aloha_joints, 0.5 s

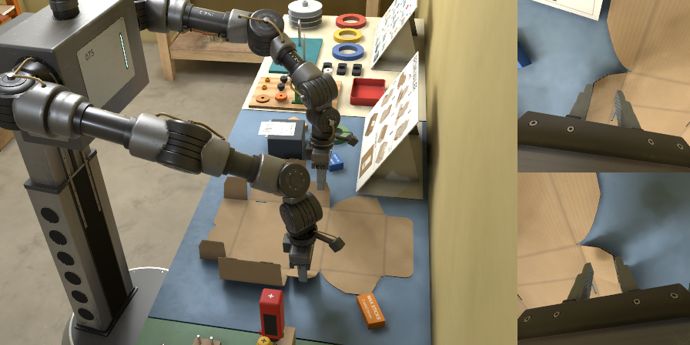R joints 82 -1 -136 31 -48 37 -47, 677 -163 57, 0 12 -99, 11 -99 -12, 37. L joints 82 13 -115 55 -58 12 -37, 635 181 56, 2 -12 -99, 12 -98 12, 37. Torso joints 817. Base. Camera 939 -1105 1103, -29 74 -61, 95 32 -6
[1.429, 0.232, -2.000, 0.955, -1.008, 0.216, -0.643, 0.34, 1.428, -0.014, -2.380, 0.547, -0.838, 0.650, -0.815, 0.33, 0.817, 0.000, 0.000, 0.000]

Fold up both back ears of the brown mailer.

[1.359, 0.232, -2.025, 0.878, -0.939, 0.234, -0.698, 0.33, 1.314, -0.054, -2.528, 0.361, -0.701, 0.793, -0.769, 0.33, 0.817, 0.000, 0.000, 0.000]
